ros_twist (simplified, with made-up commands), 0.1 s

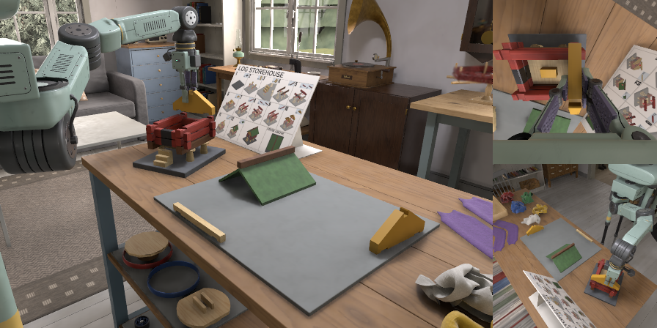R 749 370 995, 0 0 -100, 91 42 0, 19. Base. Camera 112 -749 1253, 58 73 -37, 78 -62 0

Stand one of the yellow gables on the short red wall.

twist: {linear: {x: -0.003, y: -0.010, z: -0.052}, angular: {x: 0.00, y: 0.00, z: 0.04}}
gripper: {position: 0.009}
cmd_vel: {linear: {x: 0.000, y: 0.000}, angular: {z: 0.00}}
